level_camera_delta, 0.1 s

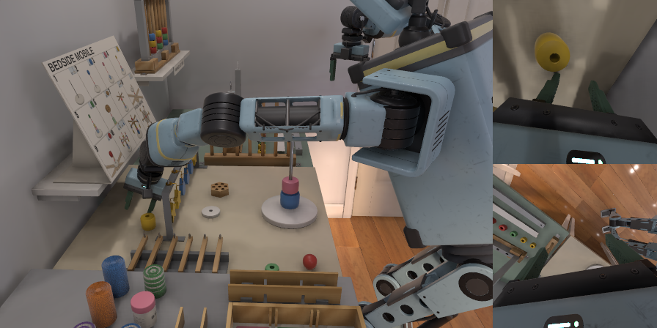R 357 331 1376, 0 100 0, 76 0 -65, 110. L -326 618 988, -37 92 13, -92 -38 2, 55. Base. Camera 653, 0 43 90, 100 1 0

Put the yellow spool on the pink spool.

R500500500500500500500 L506504493499480494500 B500500500
